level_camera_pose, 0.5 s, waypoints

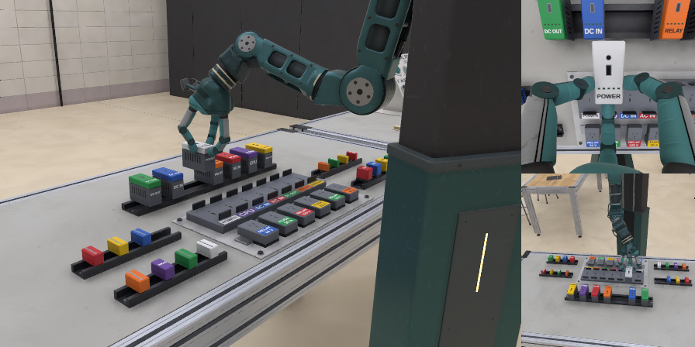R -120 295 1088, -16 98 14, 94 10 34, 31, tips 0 -25 151, 23 14 151, -16 9 148. Base. Camera 1245, 1 31 95, 100 -2 0
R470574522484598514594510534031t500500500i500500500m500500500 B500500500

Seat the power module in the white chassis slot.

R480583499484598513593511535016t500536477i458474464m534481471
